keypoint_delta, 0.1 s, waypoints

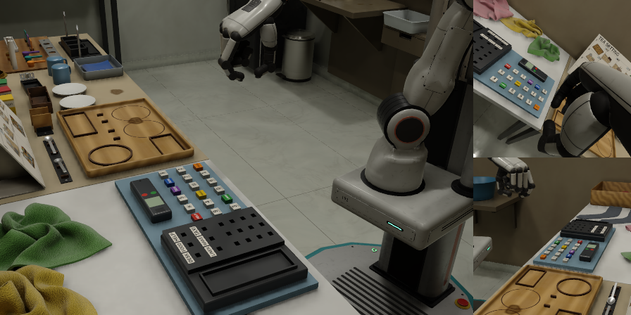R 35 418 1171, 0 100 0, -88 0 -48, 14, tips 24 40 155, 25 89 157, 9 62 106, -14 57 94, -31 56 85. Camera 655, 1 47 88, 100 -2 0

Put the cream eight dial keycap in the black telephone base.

R500500500496500498504500502t500500500i500500500m500501500r501500499l500500500
